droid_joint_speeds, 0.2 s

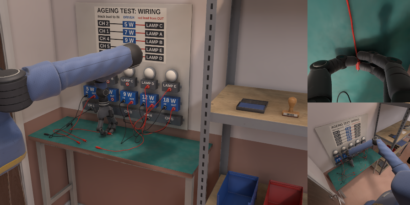R joints 98 22 -119 89 -69 6 165, 821 -127 5, -1 -9 -100, 99 -15 0, 1, tips 0 -15 158, 15 5 159, -15 12 160. Torso joints 686. Base. Camera -706 -1167 817, 86 41 -32, 43 -90 0

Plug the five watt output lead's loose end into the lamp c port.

[0.12, 0.06, 0.05, 0.17, -0.09, 0.04, 0.09, 1.00, 0.000, 0.005, -0.002, 0.000, 0.000, 0.000, 0.000, -0.007, -0.002, 0.002, 0.000, 0.000, 0.00]
